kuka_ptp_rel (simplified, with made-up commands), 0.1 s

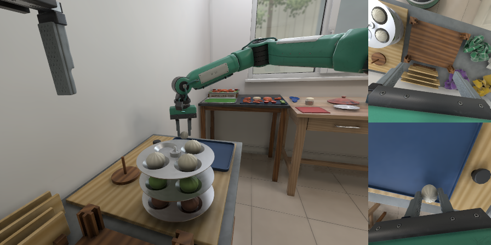R joints 99 50 -115 84 -82 72 -77, 654 -376 884, 0 0 -100, 94 33 0, 36. L joints 113 36 -97 85 -72 99 -131, 639 204 1152, 0 0 -100, 0 100 0, 110. Torso joints 612. Base. Camera 449 302 1164, 27 -91 -31, -96 -27 -5

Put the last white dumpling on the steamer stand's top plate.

R: PTP_REL {A1 0.52, A2 -0.07, A3 0.21, A4 0.34, A5 0.16, A6 0.59, A7 0.36}
R: GRIP(35.2)
